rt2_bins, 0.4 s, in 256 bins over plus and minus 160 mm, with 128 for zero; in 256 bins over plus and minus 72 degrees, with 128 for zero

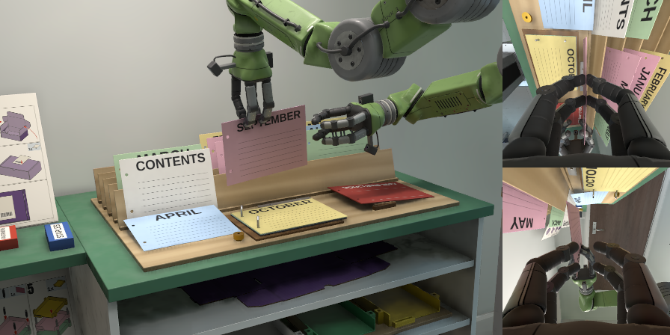R 454 110 995, 0 99 -14, -100 -1 -6, 20, tips 19 -18 146, 18 18 147, -18 18 146, -18 -18 147. L 471 268 1033, 15 -10 -98, 99 3 15, 0, tips 19 4 145, 18 -6 145, -18 -5 145, -18 5 145. Base. Camera -649 799 1257, 88 -41 -25, -43 -90 -3

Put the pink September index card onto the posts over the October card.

0 130 132 128 128 118 129 214 128 128 128 128 128 128 128 128 128 128 128 128 110 137 131 125 121 128 255 128 128 128 128 128 128 128 128 128 128 128 128 128 128 128
